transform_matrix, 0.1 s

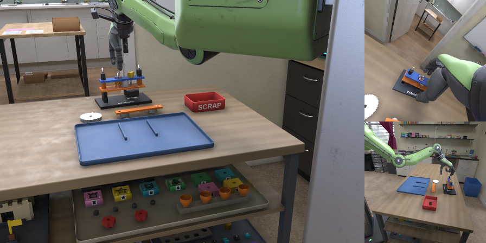R 658 -411 1003, 1 0 -100, 77 -64 1, 67, tips 15 6 124, 24 88 125, 6 88 125, -10 40 66. Base. Camera -135 445 1245, 51 -78 -36, -84 -54 -1
matrix: 0.643 0.766 0.006 0.658 0.766 -0.643 -0.003 -0.411 0.001 0.006 -1.000 1.003; gripper: 0.067; thumb: 0.015 0.006 0.124; index: 0.024 0.088 0.125; middle: 0.006 0.088 0.125; ring: -0.010 0.040 0.066
base: 0.000 0.000 0.000

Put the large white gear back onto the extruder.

matrix: 0.544 0.839 0.007 0.658 0.839 -0.544 -0.003 -0.362 0.002 0.007 -1.000 0.980; gripper: 0.072; thumb: 0.015 0.003 0.124; index: 0.023 0.091 0.125; middle: 0.006 0.090 0.125; ring: -0.010 0.040 0.065
